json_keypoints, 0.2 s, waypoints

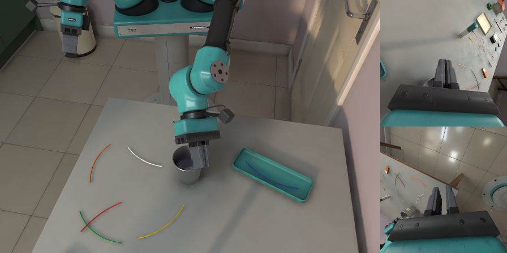R 565 -292 210, 38 -26 -89, -91 -25 -31, 13. L 930 50 127, 82 7 -57, 33 -88 35, 2. Camera 1354 -2 768, -64 4 -77, 7 100 -1
{"right": {"points": [520.1, -260.7, 316.7, 580.5, -288.0, 215.4, 550.3, -296.4, 205.0]}, "left": {"points": [832.2, 41.4, 196.2, 933.8, 40.5, 131.3, 926.4, 60.2, 123.4]}}

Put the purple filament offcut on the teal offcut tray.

{"right": {"points": [519.9, -261.0, 317.1, 580.1, -288.5, 215.6, 549.9, -296.8, 205.3]}, "left": {"points": [833.1, 16.9, 255.8, 939.4, 10.0, 199.7, 936.3, 29.4, 195.1]}}
